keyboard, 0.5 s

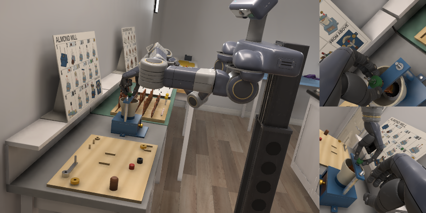R -31 333 1506, -27 85 -45, -39 -53 -75, 20, tips 15 30 124, 21 64 125, 4 64 125, -12 65 122, -28 67 109. L -93 360 1348, 0 100 2, 96 1 -29, 18, tips 14 -30 124, 24 -62 126, 6 -64 125, -10 -43 56, -22 -42 51. Base. Camera 549, 4 29 96, 99 -13 0

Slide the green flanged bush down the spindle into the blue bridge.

L> f5 x15
